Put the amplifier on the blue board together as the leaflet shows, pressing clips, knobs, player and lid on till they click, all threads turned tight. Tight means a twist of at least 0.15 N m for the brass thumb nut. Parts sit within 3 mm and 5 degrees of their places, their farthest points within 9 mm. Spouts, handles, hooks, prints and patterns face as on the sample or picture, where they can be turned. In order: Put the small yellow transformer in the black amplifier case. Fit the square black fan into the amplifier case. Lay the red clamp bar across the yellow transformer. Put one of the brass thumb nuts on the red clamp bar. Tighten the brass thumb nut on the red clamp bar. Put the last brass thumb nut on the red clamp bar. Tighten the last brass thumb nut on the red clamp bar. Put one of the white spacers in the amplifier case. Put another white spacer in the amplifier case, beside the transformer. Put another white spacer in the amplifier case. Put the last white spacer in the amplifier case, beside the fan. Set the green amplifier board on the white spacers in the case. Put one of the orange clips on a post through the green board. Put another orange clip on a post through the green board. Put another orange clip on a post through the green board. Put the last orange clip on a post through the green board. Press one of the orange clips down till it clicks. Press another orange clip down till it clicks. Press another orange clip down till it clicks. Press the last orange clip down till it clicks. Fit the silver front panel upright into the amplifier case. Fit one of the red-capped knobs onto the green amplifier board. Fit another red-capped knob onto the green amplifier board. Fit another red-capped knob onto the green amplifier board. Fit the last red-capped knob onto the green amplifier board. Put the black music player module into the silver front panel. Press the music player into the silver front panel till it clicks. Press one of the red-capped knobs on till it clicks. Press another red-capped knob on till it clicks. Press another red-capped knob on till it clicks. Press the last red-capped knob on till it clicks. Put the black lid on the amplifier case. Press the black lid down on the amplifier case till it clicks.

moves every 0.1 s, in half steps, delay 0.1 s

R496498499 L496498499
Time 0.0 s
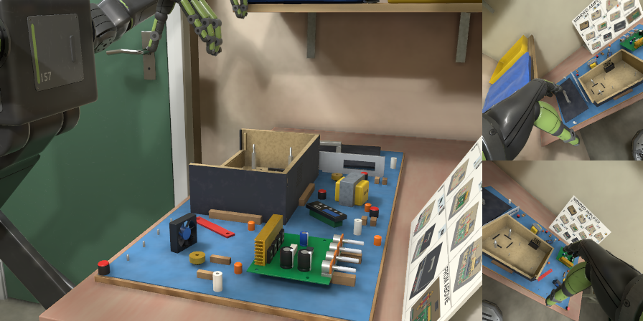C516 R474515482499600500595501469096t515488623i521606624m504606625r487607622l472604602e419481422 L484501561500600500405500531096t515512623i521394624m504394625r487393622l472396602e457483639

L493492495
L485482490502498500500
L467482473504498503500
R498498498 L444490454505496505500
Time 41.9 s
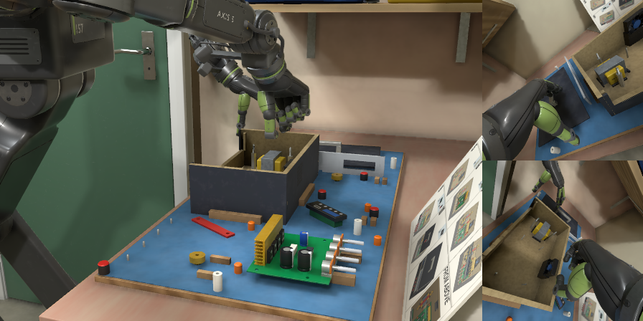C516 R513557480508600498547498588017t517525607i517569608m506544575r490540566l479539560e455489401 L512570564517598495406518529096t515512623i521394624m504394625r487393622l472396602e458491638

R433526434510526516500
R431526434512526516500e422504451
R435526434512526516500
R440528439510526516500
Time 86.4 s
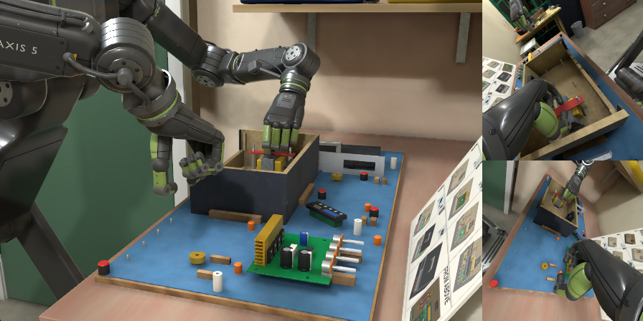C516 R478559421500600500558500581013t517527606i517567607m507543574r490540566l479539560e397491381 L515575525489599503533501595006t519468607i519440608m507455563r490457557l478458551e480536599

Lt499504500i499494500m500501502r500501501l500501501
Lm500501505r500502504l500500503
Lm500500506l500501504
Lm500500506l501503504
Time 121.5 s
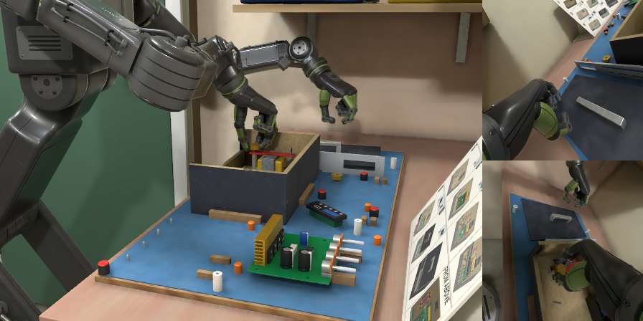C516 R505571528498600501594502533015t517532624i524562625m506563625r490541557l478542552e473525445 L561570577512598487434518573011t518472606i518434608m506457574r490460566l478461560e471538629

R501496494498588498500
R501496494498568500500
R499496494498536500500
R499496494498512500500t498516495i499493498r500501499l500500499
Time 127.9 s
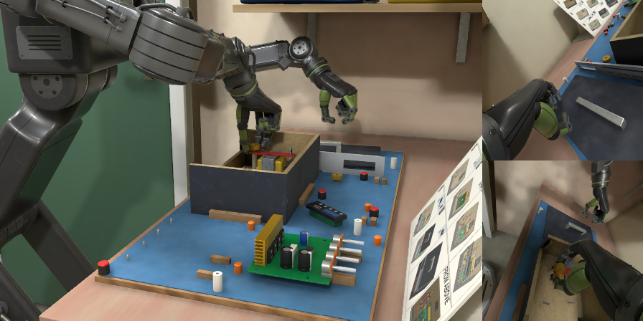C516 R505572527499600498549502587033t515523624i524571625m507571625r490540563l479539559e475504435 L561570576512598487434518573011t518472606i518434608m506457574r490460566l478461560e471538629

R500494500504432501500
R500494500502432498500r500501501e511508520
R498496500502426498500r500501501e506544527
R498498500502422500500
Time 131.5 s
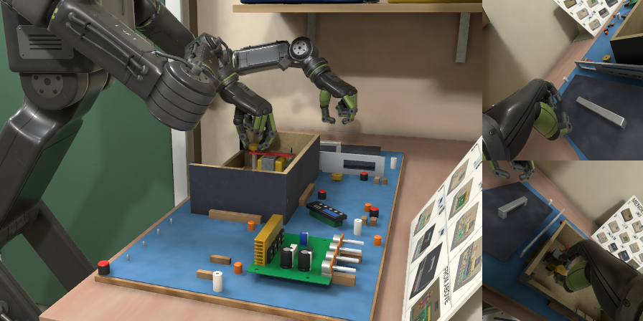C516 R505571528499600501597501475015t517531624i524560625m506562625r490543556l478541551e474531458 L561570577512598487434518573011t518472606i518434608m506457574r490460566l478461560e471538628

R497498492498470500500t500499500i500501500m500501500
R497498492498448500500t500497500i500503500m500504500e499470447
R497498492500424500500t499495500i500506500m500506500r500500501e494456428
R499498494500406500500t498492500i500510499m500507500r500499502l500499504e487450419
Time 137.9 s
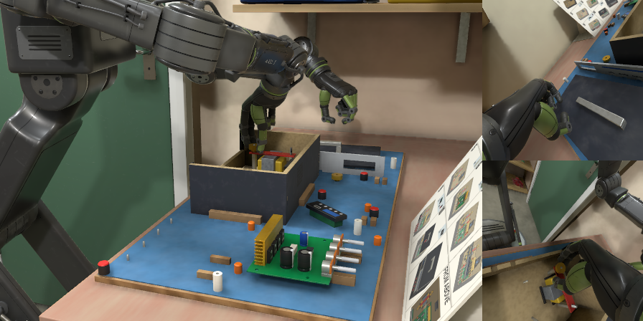C516 R506571527499600500445500584031t515524624i523570625m506570625r490540566l478539559e481509449 L561570576512598487434518573011t518472606i518434608m506457574r490460566l478461560e471538629

R498498500500400500500i500496500m500496500
R498498498500410500500t500504500i500496500m500501500
R498498498500428500500t500504500i500496500
R498498498500482498500t499504500i500496500e507490519
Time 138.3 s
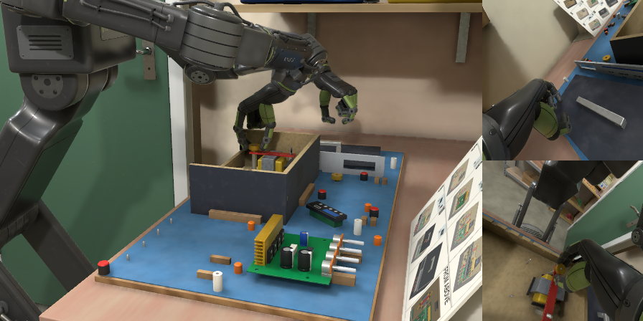C516 R506571528498600500406498533022t516530624i524565625m506568625r490540566l478539559e487509466 L561570577512598487434518573011t518472606i518434608m506457574r490460566l478461560e471538629

R499498496500542498500t499504500i500501500
R499498494500582500500t500502500i500498500m500499500
R497500495500600500500t502509497i499493498m500495498r500501498l501500498
R496498497500608500500t502517494i498490497m500491497r500500497e464500410
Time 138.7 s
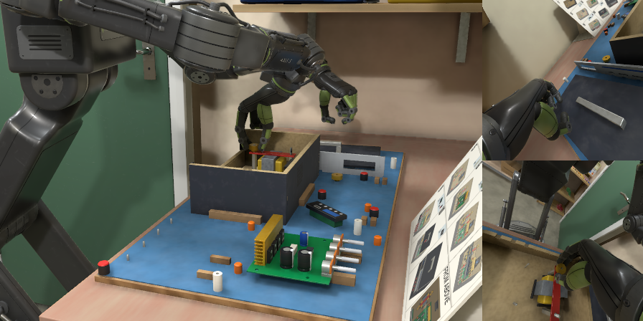C516 R506571527499600500433499574017t515534624i524564625m506568625r490540565l479539559e483510453 L561570576512598487434518573011t518472606i518434608m506457574r490460566l478461560e471538629

R498496500500606500500t502518493i498490497m499490497r500500497l501500497
R500496500500596500500i498489497m499490497r500500497
R502496500500584498500r500500497l500500498
R502496500500576498500r500500497l500500498
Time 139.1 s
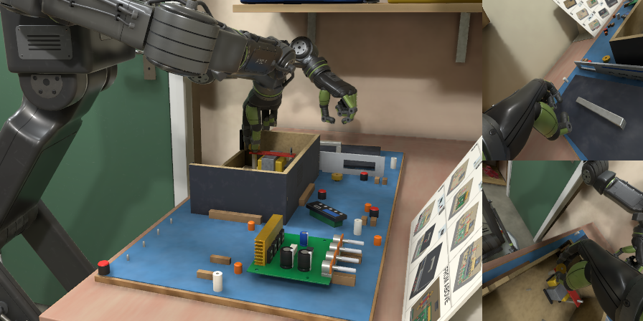C516 R505571527498600499498501600015t516535623i524564625m506566624r490540561l479539556e476507438 L561570577512598487434518573011t518472606i518434608m506457574r490460566l478461560e471538629

R502496500500572498500r500500497l500500498e482500473
R504496499500568498500
R504494499502546498500t499517494r500501497l500501498
R504494499500520498500
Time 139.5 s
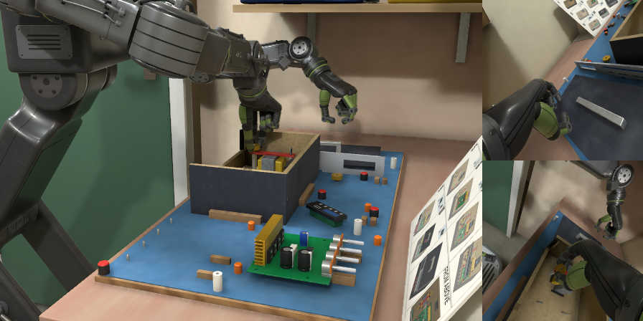C516 R505571528498600501542500591015t517534624i524563625m506565624r490540558l479540553e473509434 L561570577512598487434518573011t518472606i518434608m506457574r490460566l478461560e471538628

hold
Rt499518493m500493497r499501499l500501499
R505496497498502498500
R505496495498522498500
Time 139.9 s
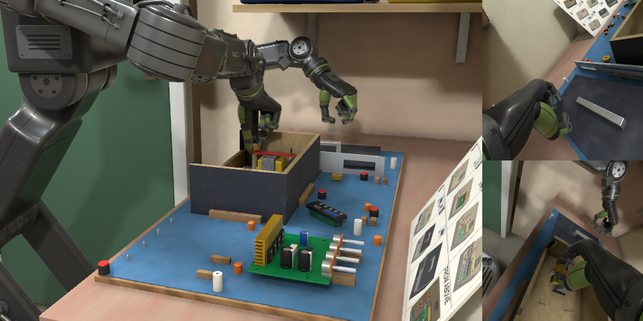C516 R505571528498600501544500590015t516534624i524563625m506565624r490541557l478541552e473509435 L561570576512598487434518573011t518472606i518434608m506457574r490460566l478461560e471538628

R505498495498546498500i499491497r500502499l500501499
R505498495498566498500
R505498495496578497500
R505498495496586497500
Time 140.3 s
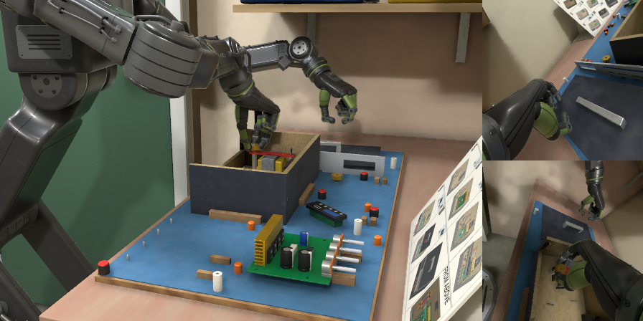C516 R505571528498600500578501563015t516534624i524563625m506566624r490543556l478542551e471518437 L561570577512598487434518573011t518472606i518434608m506457574r490460566l478461560e471538628

R505498495498588498500
R505498493498588498500
R505498493496586499500e516540575
R505498493496578499500e516532573
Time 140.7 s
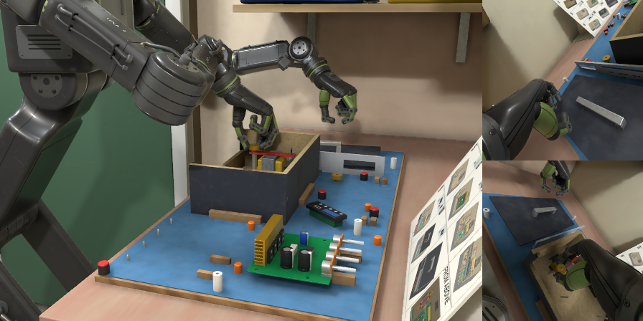C516 R505571528498600501600502505015t516534624i524562625m506565624r490543556l478542551e473528450 L561570577512598487434518573011t518472606i518434608m506457574r490460566l478461560e471538628

R505498493496566499500e509528564
R503496490496542499500e504516541
hold
R501498490
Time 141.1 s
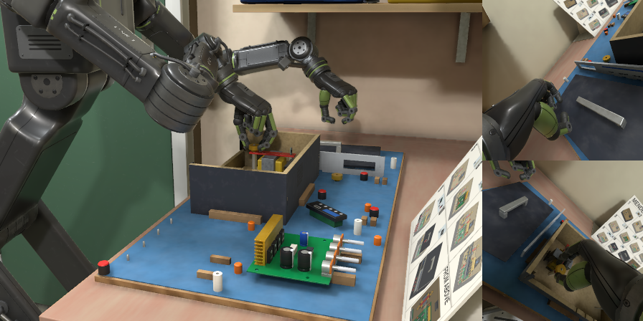C516 R505571529499600501596501474015t515533624i524561625m506565624r490543556l478542551e473532459 L561570577512598487434518573011t518472606i518434608m506457574r490460566l478461560e471538628

hold
Rt499516495i499494498m500495499
R501498490498498500500t500506498i499498499m500498499
R501498490498492500500t500499500i500501500m500501500
R501498490498472500500t500497500i500503500m500503500
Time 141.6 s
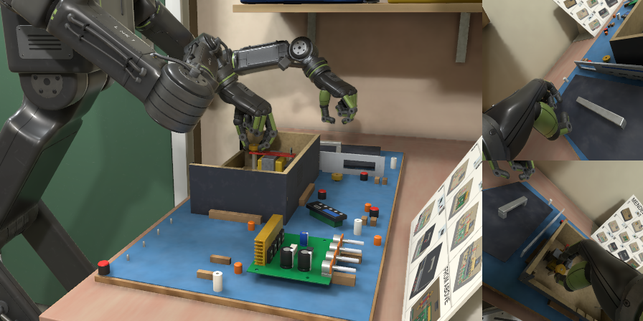C516 R505571528499600501597501476018t516531624i524562625m506565624r490543556l478542551e473532458 L561570577512598487434518573011t518472606i518434608m506457574r490460566l478461560e471538628

R499498492498450500500t499496500i500505500m500505500
R499498494498426500500t499494499i500507500r500499502l500500502e496460431
R499498496498408500500t499493500m500502501r500498506l501498505
R498498498500400500500t499496500m500501501r500499504l501497506
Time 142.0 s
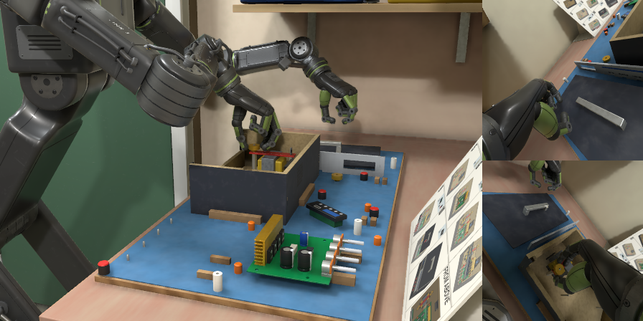C516 R506571527499600500597501525030t515524624i524569625m506570624r490542558l478541553e472525445 L561570576512598487434518573011t518472606i518434608m506457574r490460566l478461560e471538628

R496498497500398500500m500501501r500497504l500499503
R498496498500404498500r500498504l500500502e501436454
R498498498500410498500l500500502e516426476
R500498498500416500500
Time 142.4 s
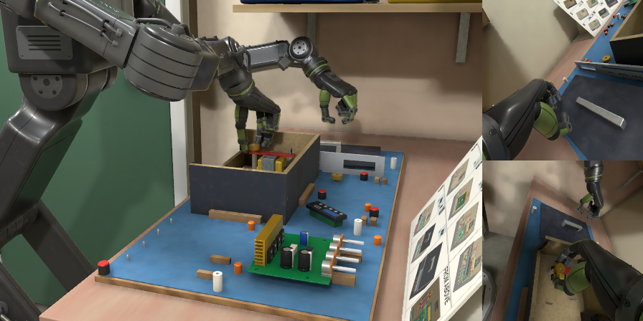C516 R505571527499600499557501582033t515522624i524570625m506570625r490539564l478540557e472512435 L561570576512598487434518573011t518472606i518434608m506457574r490460566l478461560e471538629

R503498496502422500500r500500502
R502496498502426500500r500501502l501500501
R500496500500426500500
R498496500500422500500e515524534
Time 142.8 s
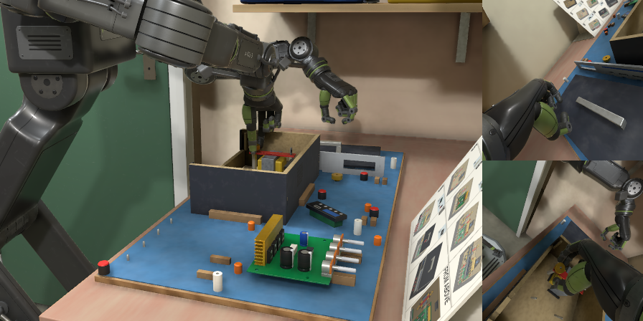C516 R506571527499600499505501600033t515522624i524570625m506570625r490540566l479540559e477505438 L561570576512598487434518573011t518472606i518434608m506457574r490460566l478461560e471538629

R498498500502416500500l500499501
R498500500502408500500
R498498500502402498500t500504501i499496501m500495500
R498498500500400498500e538498588
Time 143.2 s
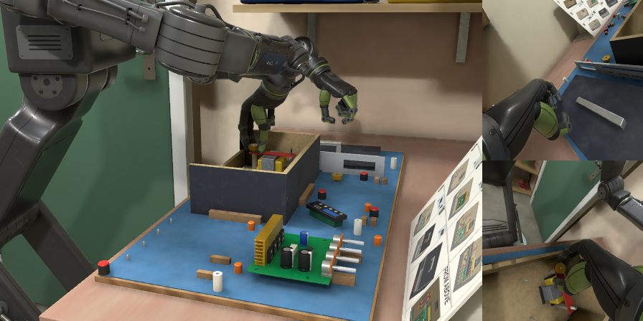C516 R506571527499600500442499581031t515523624i524569625m506569625r490540566l479539560e482510450 L561570576512598487434518573011t518472606i518434608m506457574r490460566l478461560e471538629

R498498500500404500500t500505500i500495500m500495500
R498498500500414500500t500506500i500493500m500500499
R496498497500442500500t500506500m500501500
R499498496498500498500t500505500i500499500e502494502
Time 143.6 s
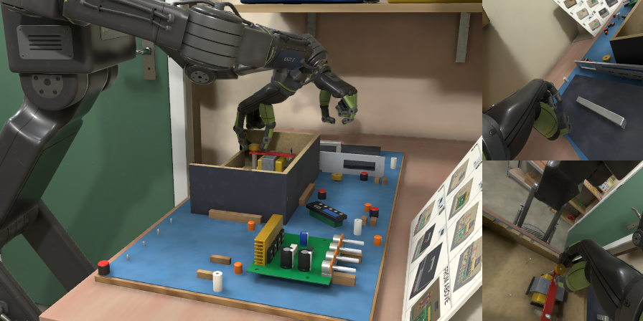C516 R506571528498600501406498534020t515530625i524563626m506567625r490540566l479539560e487509466 L561570577512598487434518573011t518472606i518434608m506457574r490460566l478461560e471538629

R499498496498556498500t500506499e489496450
R499498496500590500500t501506498i499493498m500497499r500500499l500500499
R497498495500602500500t502513495i498487496m500493497r500500497l501500497
R496498497500608500500t503519493i497483495m500489496e462500412
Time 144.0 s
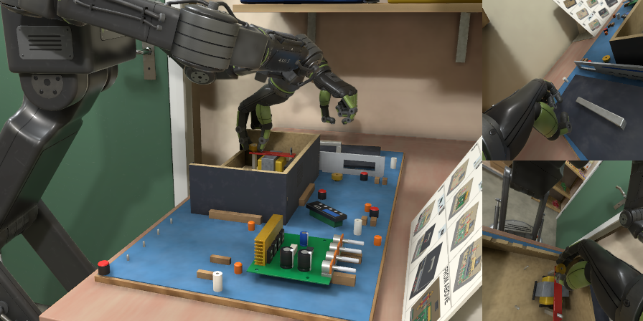C516 R506571527499600499439500579016t514534624i525563626m506567625r490540565l479539559e482509451 L561570576512598487434518573011t518472606i518434608m506457574r490460566l478461560e471538629

R498496500502604500500i497485495r500500497l501501497
R500496498502592498500r500500497l501500497
R500496498500580498500r500500497l500500498
R500496498500576498500r500500497l500500498
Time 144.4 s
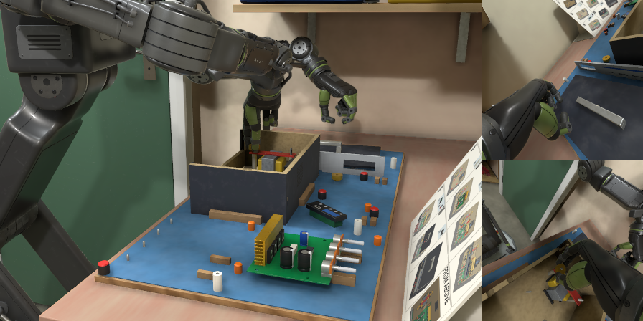C516 R505571527499600500503501600015t515534624i524562626m507565625r490540561l479539555e476507438 L561570577512598487434518573011t518472606i518434608m506457574r490460566l478461560e471538629

R500496498500574498500e481514479
R502496498502564498500r500501497l500501498
R502494498502538498500
hold
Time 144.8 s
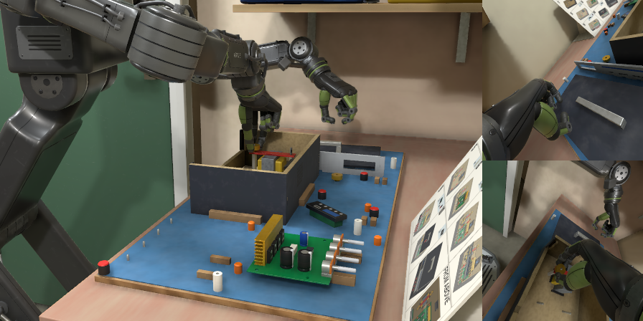C516 R505571528499600501544500590015t516533624i524562626m507564625r490541558l479540553e473510434 L561570576512598487434518573011t518472606i518434608m506457574r490460566l478461560e471538629

Rm499493497r499501498l500501499
hold
R503496496498508500500
R503498496498536500500r500502499l500501499
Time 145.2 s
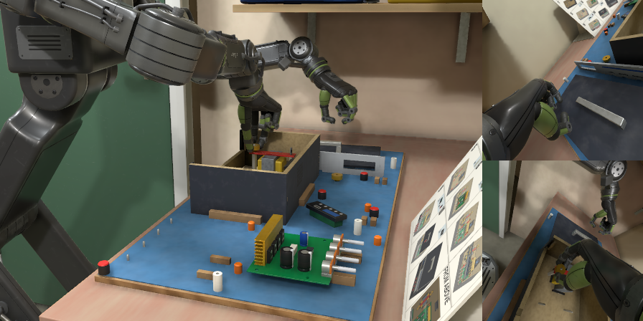C516 R505571528499600500547500588015t516533624i524562626m506564625r490542556l478541552e473511434 L561570576512598487434518573011t518472606i518434608m506457574r490460566l478461560e471538629

R501500496498564500500
R501498496498586498500
R503498496498598498500t500519493
R503498494500604500500e511556566
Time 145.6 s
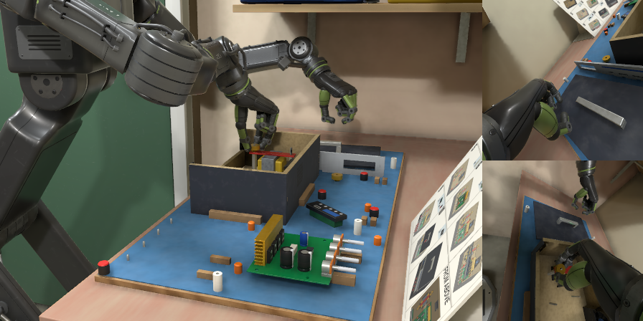C516 R505571528499600500588501548015t516533624i524562626m506563624r490543556l478542551e471522440 L561570577512598487434518573011t518472606i518434608m506457574r490460566l478461560e471538629

R503498494500602500500
R503498494498590498500
R501498494496570499500
R501498494498540500500
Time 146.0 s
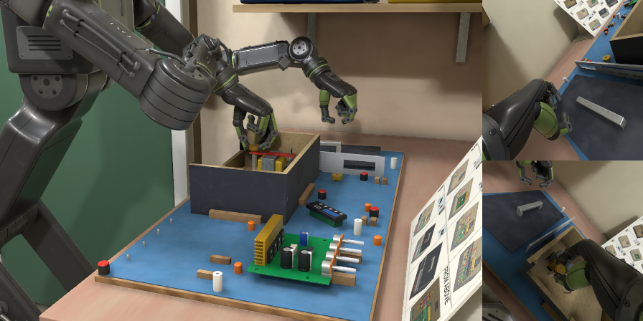C516 R505571528499600501599501486015t516532624i524561626m506563624r490543556l478542551e473531455 L561570577512598487434518573011t518472606i518434608m506457574r490460566l478461560e471538628

Rt499521492m501496498
hold
hold
R501498492498496500500t500514496i498492498m500497499
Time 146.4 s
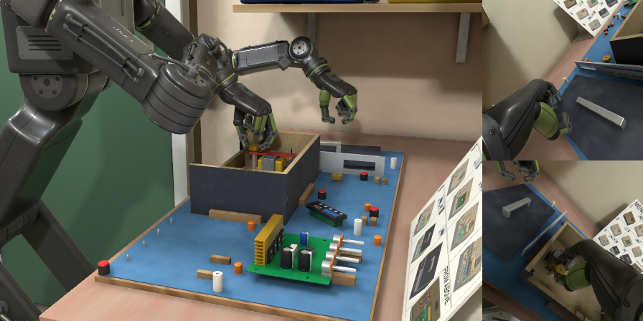C516 R505571528499600501598501479015t516532624i524561626m506563624r490543556l478542551e473532457 L561570577512598487434518573011t518472606i518434608m506457574r490460566l478461560e471538628

R501498492498488500500t500503500i500498500m500499500e506484489
R501498492498468500500t500499500i500501500m500501500
R499498494498448502500t499497500i500504500m500504500
R499498494498426502500t499495499i500509499m500508500r500499501l500500501
